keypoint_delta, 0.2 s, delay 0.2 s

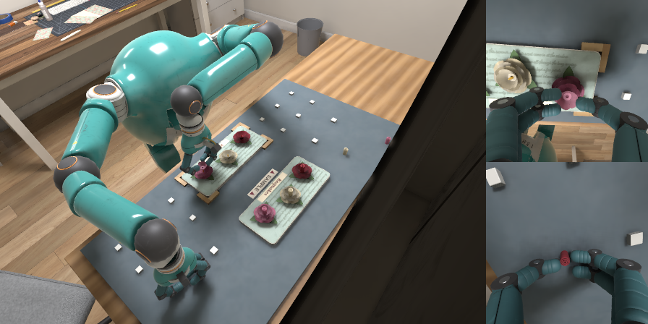R -182 695 223, 0 100 1, 79 -1 62, 13, tips 0 -16 130, 12 13 131, -12 14 130. L -167 656 540, -2 100 -1, -63 -2 -77, 18, tips 0 20 129, 12 -15 130, -12 -15 130. Base. Camera 715, -6 77 64, 100 7 0

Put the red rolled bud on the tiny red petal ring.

R500500500506500505495500496t500501500i500499500m500494501 L499511501504499501499499494t500499500i500500499m500501500 B500500500
